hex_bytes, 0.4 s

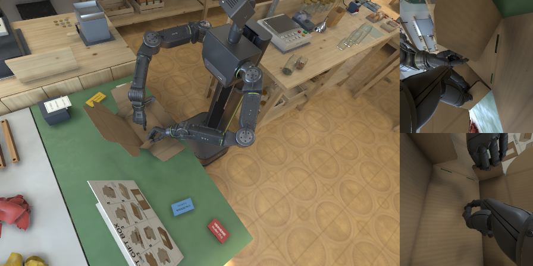R -167 1008 676, -3 94 34, 9 34 -93, 0, tips 28 66 79, 26 88 103, 4 34 53, -8 32 49, -18 31 46. L -101 969 534, -63 58 -51, 58 -9 -81, 0, tips 10 -31 104, 17 -42 104, 5 -41 105, -11 -39 103, -24 -40 92. Base. Camera 1036, 14 84 53, 99 -16 0

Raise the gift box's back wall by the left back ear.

8027FB7FF800800800FFF8008008007E782D7FC800800800800800800800800800800800800800800800FE28138007F3800800800800800800800800800800800800800800800
